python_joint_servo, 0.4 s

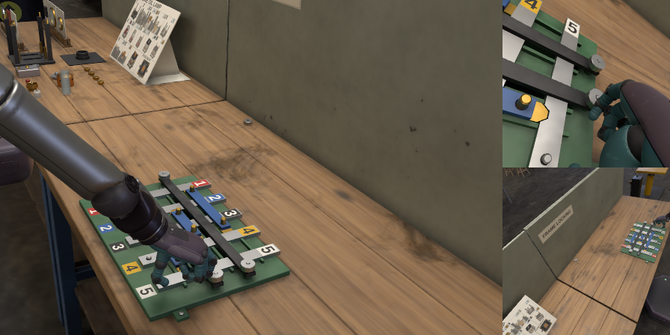R joints 101 65 44 113 37 -8 -106, 338 -347 40, 1 0 -100, 96 -27 1, 36, tips 15 10 114, 15 79 115, 6 44 74, -10 41 66, -21 39 60. Torso joints 769. Base. Camera -11 -1108 702, 48 76 -45, 86 -51 5
arm.servo_j([1.763, 1.129, 0.771, 1.976, 0.647, -0.136, -1.847])
arm.gripper.move(0.036)
arm.move_thumb(0.015, 0.010, 0.114)
arm.move_index(0.015, 0.079, 0.115)
arm.move_middle(0.006, 0.044, 0.074)
arm.move_ring(-0.010, 0.041, 0.066)
arm.move_little(-0.021, 0.039, 0.060)
torso.move(0.769)
base.move(0.000, 0.000, 0.000)

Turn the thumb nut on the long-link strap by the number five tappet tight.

arm.servo_j([1.658, 1.128, 0.745, 1.911, 0.734, -0.122, -1.870])
arm.gripper.move(0.038)
arm.move_index(0.015, 0.083, 0.115)
base.move(0.000, 0.001, 0.002)
